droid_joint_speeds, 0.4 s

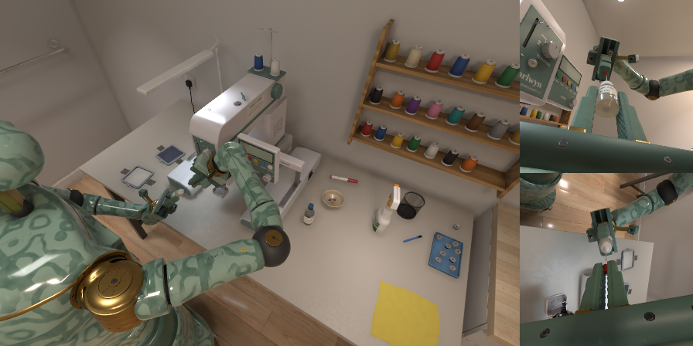R joints 86 40 -78 100 147 -85 55, 416 -55 336, -30 65 -70, -30 63 71, 5. L joints 26 28 -68 90 -135 -73 28, 381 11 260, 30 -64 71, -91 -42 1, 24. Torso joints 383. Base. Camera 56 -559 1014, 56 37 -74, 54 -84 -1

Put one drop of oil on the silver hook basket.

[0.02, 0.05, 0.03, -0.02, 0.05, -0.05, -0.04, 0.94, -0.04, 0.06, 0.00, -0.02, 0.01, -0.05, 0.03, 0.82, 0.000, 0.000, 0.000, 0.000]
